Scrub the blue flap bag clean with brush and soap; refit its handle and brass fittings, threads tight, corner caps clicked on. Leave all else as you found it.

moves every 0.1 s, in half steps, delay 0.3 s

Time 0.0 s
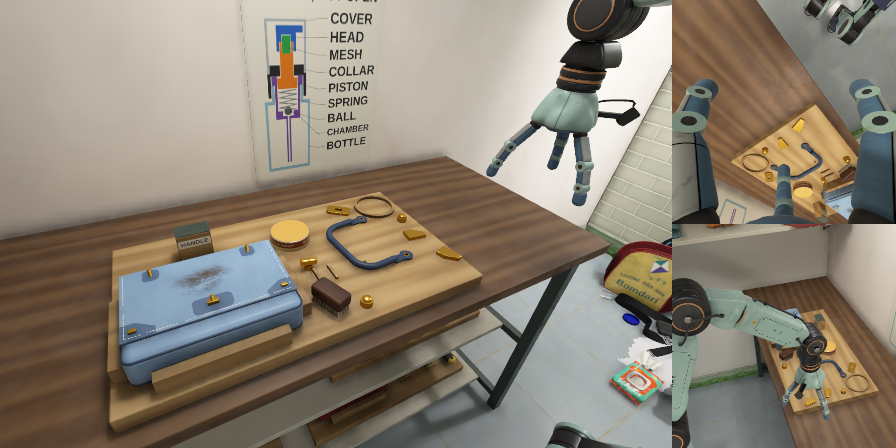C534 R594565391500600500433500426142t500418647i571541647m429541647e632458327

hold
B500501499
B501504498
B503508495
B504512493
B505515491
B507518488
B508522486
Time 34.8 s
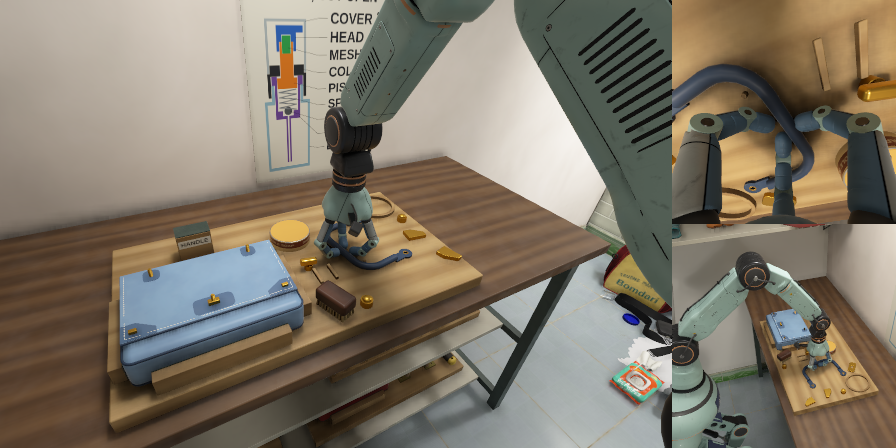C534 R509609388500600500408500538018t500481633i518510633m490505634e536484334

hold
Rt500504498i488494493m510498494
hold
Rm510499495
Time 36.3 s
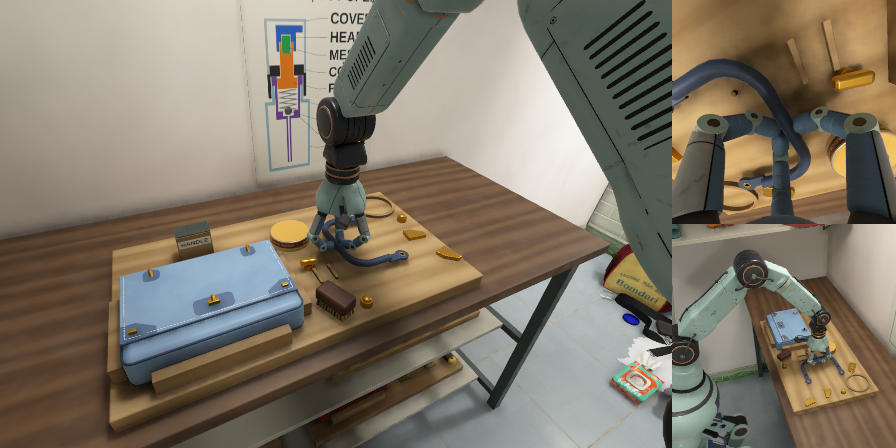C534 R504604388500600500412500548010t500487630i516508632m493500631e535483332

R406454489500564500500
R407454491500564500500
R407456491500564500500
R407458491500564500500
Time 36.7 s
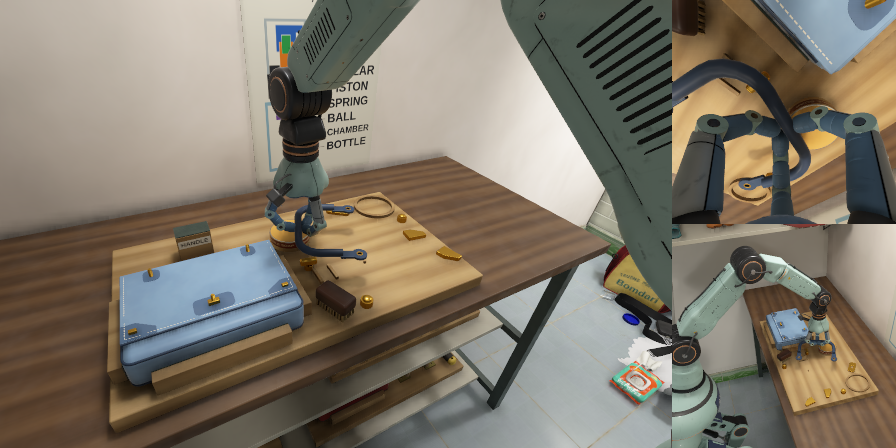C534 R485594385500600500442500581009t500487630i516508632m493500631e529482328

R406464489500564500500
R403480489500566500500
R402498488501568502500
R409516490501562502500
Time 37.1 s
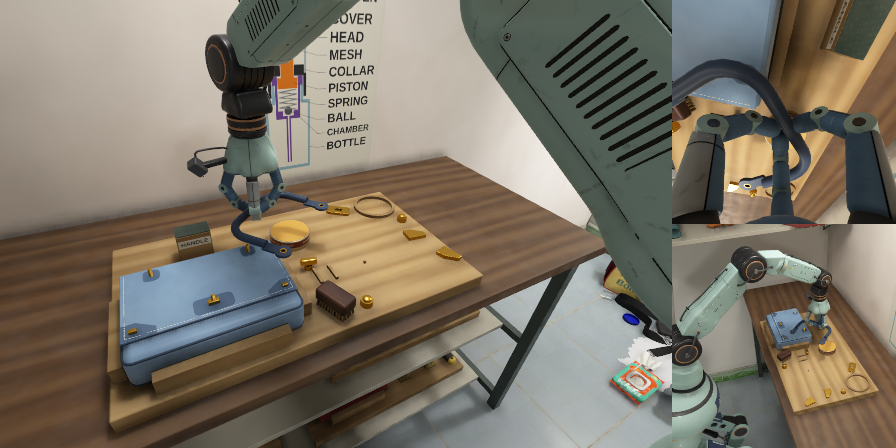C534 R465584383501600500486500599009t500487630i516508632m493500631e521486326

R420522491500556500500
R442522493500540500500
R466516497501524502500
R486508499
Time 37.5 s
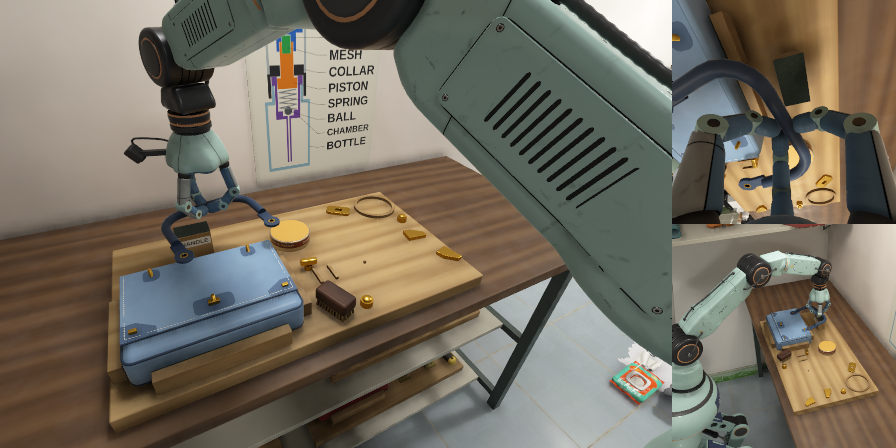C534 R445584381501600500533500594009t500487630i516508632m493500631e510498326

R497502500
Rt500504497m511501494
hold
R501500502
